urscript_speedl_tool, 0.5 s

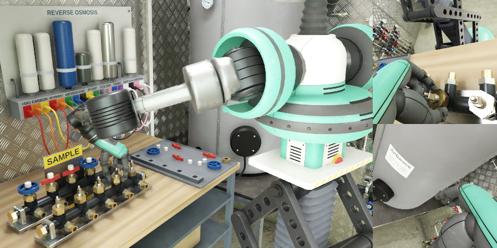R 448 111 1272, 0 100 -1, -13 1 99, 96, tips 15 -12 123, 21 106 124, 4 106 125, -13 107 122, -28 104 102. L -213 512 975, 0 100 1, -100 0 4, 15, tips 17 -26 124, 15 -67 125, 6 -45 62, -10 -43 56, -22 -42 51. Base. Camera 597, 0 32 95, 100 -1 0

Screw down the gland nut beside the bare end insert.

speedl(in_tool([0.000, 0.000, 0.000, 0.00, 0.00, 0.00]), a=5) # right
rq_move(0) # right
set_thumb([0.000, 0.000, 0.000]) # right
set_index([0.000, 0.000, 0.000]) # right
set_middle([0.000, 0.000, 0.000]) # right
set_ring([0.000, 0.000, 0.000]) # right
set_little([0.000, 0.000, 0.000]) # right
speedl(in_tool([0.000, 0.000, 0.000, 0.01, 0.00, 1.80]), a=5) # left
rq_move(255) # left
set_thumb([0.000, 0.000, 0.000]) # left
set_index([0.000, 0.000, 0.000]) # left
set_middle([0.000, 0.000, 0.000]) # left
set_ring([0.000, 0.000, 0.000]) # left
set_little([0.000, 0.000, 0.000]) # left
set_base([0.000, 0.000, 0.000])
